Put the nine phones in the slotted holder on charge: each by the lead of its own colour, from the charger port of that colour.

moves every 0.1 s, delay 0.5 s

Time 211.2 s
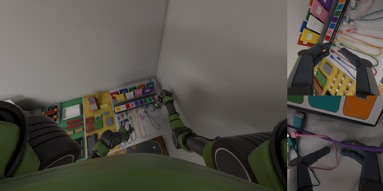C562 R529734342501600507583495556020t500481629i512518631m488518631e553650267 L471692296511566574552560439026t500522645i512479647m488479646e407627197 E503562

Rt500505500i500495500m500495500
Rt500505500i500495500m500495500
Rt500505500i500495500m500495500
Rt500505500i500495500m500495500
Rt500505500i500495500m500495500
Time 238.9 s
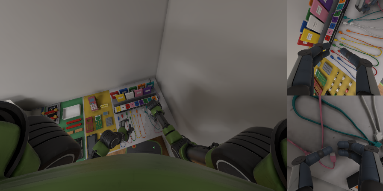C562 R529734322493600503408493538012t500485630i512514630m488514631e551652252 L471692297511566574552560439026t500522645i512479647m488479646e408627196 E503562

R504489503
R507492505
R509495507
R508497508
R506498506
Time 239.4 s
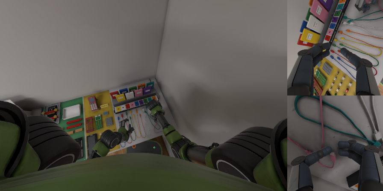C562 R530733322493600503408493538013t500485629i512514631m488514631e552652251 L471692297511566574552560439026t500522645i512479647m488479646e408627196 E503562

hold
hold
hold
hold
hold
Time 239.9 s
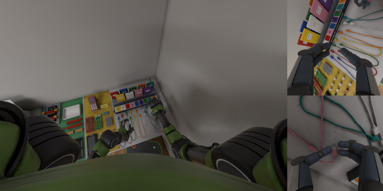C562 R532730324493600503408493538013t500485629i512514631m488514631e552652252 L471692297511566574552560439026t500522645i512479647m488479646e408627196 E503562

R501501500501499502500
R503502501503498506500
R505503502505496511500
R506504503507494515500
R506505502507494514500
R504506502507495512500
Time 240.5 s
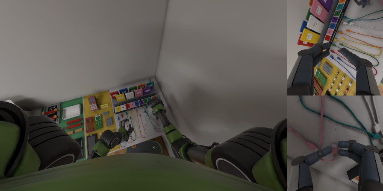C562 R533730325493600503408493538013t500485629i512514631m488514631e552652252 L471692297511566574552560439026t500522645i512479647m488479646e408627196 E503562

R503506501
R501506501
hold
hold
hold
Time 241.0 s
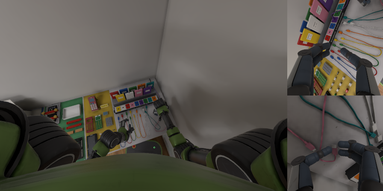C562 R534732326477597509408475531013t500485629i512514631m488514631e554653246 L471692297511566574552560439026t500522645i512479647m488479646e408627197 E503562

hold
hold
hold
hold
hold
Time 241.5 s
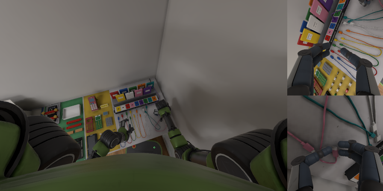C562 R534733326474596511409472529013t500485629i512514631m488514631e555653245 L471692297511566574552560439026t500522645i512479647m488479646e408627196 E503562

hold
hold
hold
hold
hold
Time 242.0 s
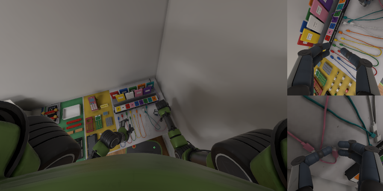C562 R534733326474596511409472529013t500485629i512514631m488514631e555653245 L471692297511566574552560439026t500522645i512479647m488479646e408627197 E503562

hold
hold
hold
hold
hold
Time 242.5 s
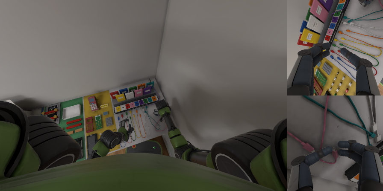C562 R534733326474596511409472529013t500485629i512514631m488514631e555653245 L471692297511566574552560439026t500522645i512479647m488479646e408627197 E503562

hold
hold
hold
hold
hold
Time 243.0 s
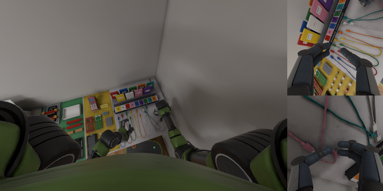C562 R534733326474596511409472529013t500485629i512514631m488514631e555653245 L471692297511566574552560439026t500522645i512479647m488479646e408627197 E503562

hold
hold
hold
hold
hold
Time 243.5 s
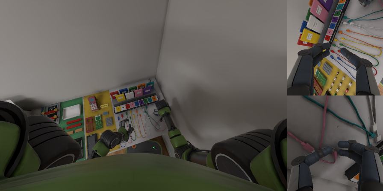C562 R534733326474596511409472529013t500485629i512514631m488514631e555653245 L471692297511566574552560439026t500522645i512479647m488479646e408627197 E503562

hold
hold
hold
hold
R500497499
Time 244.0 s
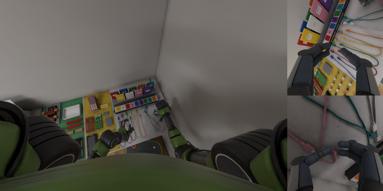C562 R534733326474596511409472529013t500485629i512514631m488514631e555653245 L471692297511566574552560439026t500522645i512479647m488479646e408627197 E503562

R500494499
R501490499
R501487500499499498500
R502487502497497493500
R502488504495495488500
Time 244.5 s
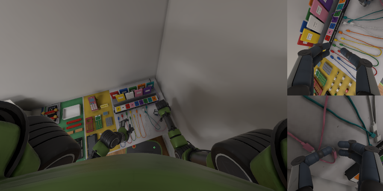C562 R534733326474596511409472529013t500485629i512514631m488514631e555653245 L471692297511566574552560439026t500522645i512479647m488479646e408627197 E503562

R502491504494494486500
R502493504494495486500
R502495503495496490500
hold
hold
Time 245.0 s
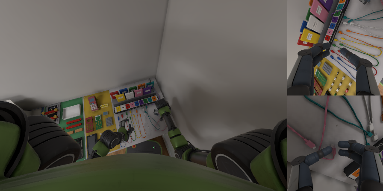C562 R534729326479597509407477527013t500484629i512514630m488514631e554653246 L471692297511566574552560439026t500522645i512479647m488479646e408627197 E503562

hold
hold
hold
hold
hold
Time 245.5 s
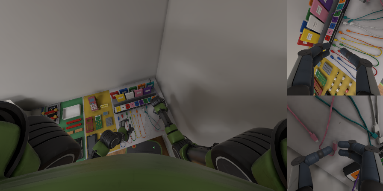C562 R536727327491600502403491523013t500484629i512514631m488514631e553652251 L471692297511566574552560439026t500522645i512479647m488479646e408627196 E503562

hold
hold
hold
hold
R500500499
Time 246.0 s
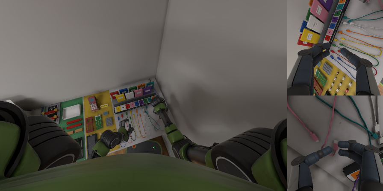C562 R535727327491600502403491523013t500484629i512514630m488514631e552652251 L471692297511566574552560439026t500522645i512479647m488479646e408627196 E503562

hold
hold
hold
hold
hold
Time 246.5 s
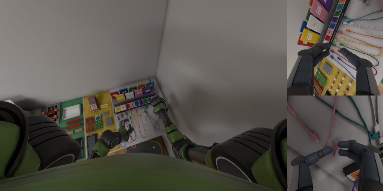C562 R535727327491600502403491523013t500484629i512514630m488514631e552652251 L471692297511566574552560439026t500522645i512479647m488479646e408627196 E503562

hold
hold
hold
hold
R502499499500503499500t500503500i500497500m500497500
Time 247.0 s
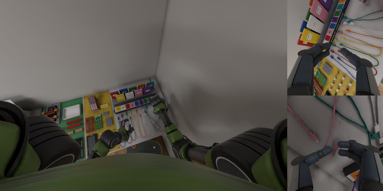C562 R535727327491600502403491523013t500484629i512514630m488514631e552652251 L471692297511566574552560439026t500522645i512479647m488479646e408627196 E503562

R503499498500506498500t500505500i500495500m500495500
R505499498500511497500
R505498497499513497500t500505500i500495500m500495500
R505498497499514497500t500505500i500495500m500495500
R505498497499512497500t500505500i500495500m500495500
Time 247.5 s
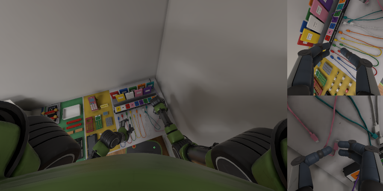C562 R535727327491600502403491524012t500485629i512514630m488514631e552652251 L471692297511566574552560439026t500522645i512479647m488479646e408627196 E503562

Rt500505500i500495500m500495500
Rt500505500i500495500m500495500
R501503499t500505500i500495500m500495500
R501506499500501500500t500502499i500499499m500498499
R500509499t500504497i500496498m500496498
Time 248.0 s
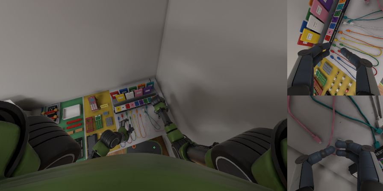C562 R537727326495600502408495538000t500492629i512507631m488507631e552652253 L471692297511566574552560439026t500522645i512479647m488479646e408627196 E503562

R500511500t500505496m500496497
R500512500t500505497
R500511500i500496498
R500510500
R499508500
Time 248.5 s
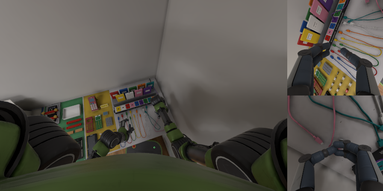C562 R538728326497600502409496542000t500495630i512504631m488504631e552652253 L471692297511566574552560439026t500522645i512479647m488479646e408627197 E503562

R499507500
R500505500
R504504498t500500499i500500499m500500499
R509502495t500499499i500501499m500501499
R510501495t500488500i500511500m500511500
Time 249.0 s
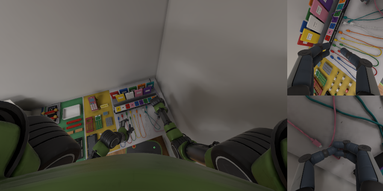C562 R538732326497600502409496542000t500496630i512503631m488503631e551652255 L471692297511566574552560439026t500522645i512479647m488479646e408627196 E503562

R509500495t500496500i500504500m500504500
R507499497t500489500i500511500m500511500
R506500497t500497500i500503500m500503500
R505500497t500489500i500511500m500512500
R504500497t500490500i500510500m500510500
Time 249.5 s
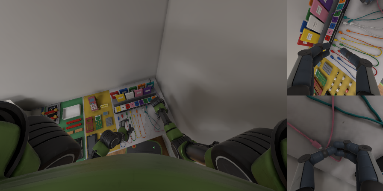C562 R539734325497600502409496542000t500494629i512505630m488506630e552652254 L471692297511566574552560439026t500522645i512479647m488479646e408627196 E503562

R503500498
R502499499m500506500
R502495499
R501490499t500499500
R500486500
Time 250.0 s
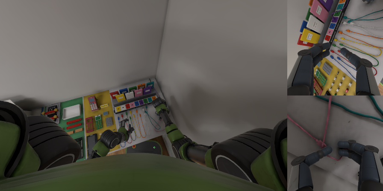C562 R541734324497600502409496542020t500481629i512518631m488518630e552652252 L471692297511566574552560439026t500522645i512479647m488479646e408627196 E503562

R498484501t500504500i500496500m500496500
R494486503501499501500t500505500i500495500
R489490505501499502500i500495500m500495500
R484494506501499503500t500505500i500495500m500495500
R482497508501499503500t500504500i500496500m500495500
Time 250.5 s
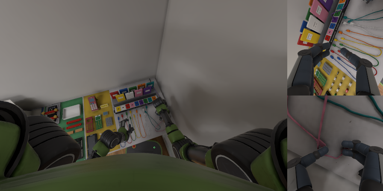C562 R542732324497600502409496542030t500476629i512523631m488524630e553652251 L471692297511566574552560439026t500522645i512479647m488479646e408627196 E503562

R482498508501499503500t500501500i500499500m500500501
R485499507501499503500t500502499i500498499m500498499
R489499504t500501500i500499500m500498500
Rt500502499i500498499m500498499
Rt500503499i500498499m500498499
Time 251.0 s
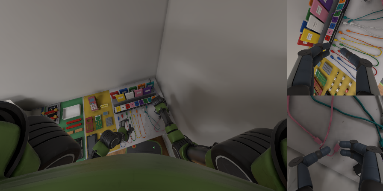C562 R537728326494600503409494541017t500482629i512516631m488517630e552652252 L471692297511566574552560439026t500522645i512479647m488479646e408627197 E503562

R500500500501500500500i500498499m500498499
Rt500500501i500500501m500500501
Rm500500501
hold
hold
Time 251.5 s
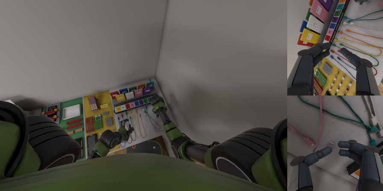C562 R533728328492600504409491540013t500485629i512514630m488515630e551652254 L471692297511566574552560439026t500522645i512479647m488479646e408627196 E503562

hold
R501499499500501500500
R502500499500505500500
R503500500499511500500
R504501500499518500500
